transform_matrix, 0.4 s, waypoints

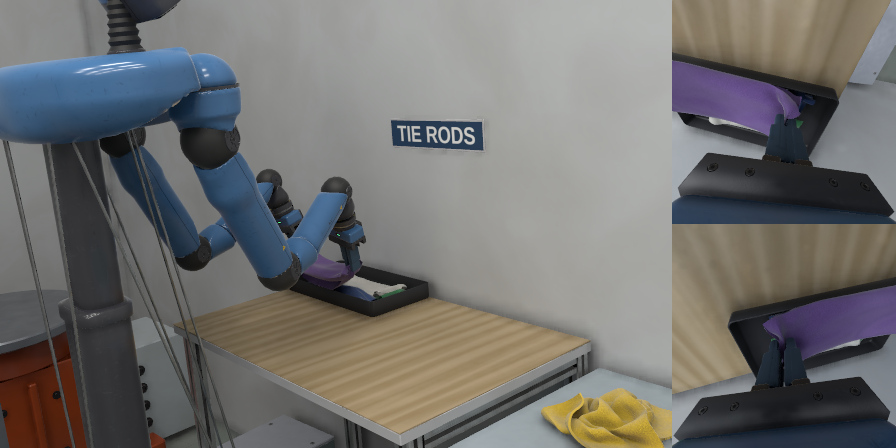R 582 20 990, 27 18 -95, -4 98 17, 9. L 583 255 990, 27 -17 -95, 5 99 -16, 3. Base. Camera -641 -1560 1544, 58 78 -22, 79 -61 -9
right matrix: -0.962 -0.039 0.270 0.582 0.010 0.984 0.175 0.020 -0.273 0.171 -0.947 0.990; gripper: 0.009
left matrix: -0.961 0.054 0.272 0.583 0.007 0.985 -0.172 0.255 -0.277 -0.163 -0.947 0.990; gripper: 0.003
base: 0.000 0.000 0.000

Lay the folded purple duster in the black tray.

right matrix: -0.962 -0.039 0.271 0.581 0.009 0.984 0.176 0.020 -0.274 0.171 -0.946 0.990; gripper: 0.005
left matrix: -0.961 0.054 0.273 0.582 0.006 0.985 -0.172 0.255 -0.278 -0.163 -0.947 0.990; gripper: 0.001
base: 0.040 0.001 0.001
